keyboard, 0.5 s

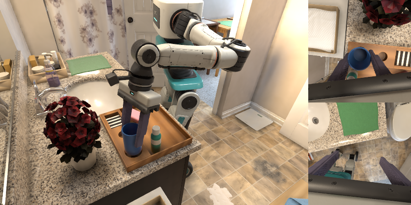R -264 193 1246, 0 100 0, -16 0 99, 128. L -68 420 413, -18 97 -17, -69 0 72, 58. Base. Camera 514, 0 57 82, 100 0 0

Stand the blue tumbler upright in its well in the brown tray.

L> a1 f15 s1 x10
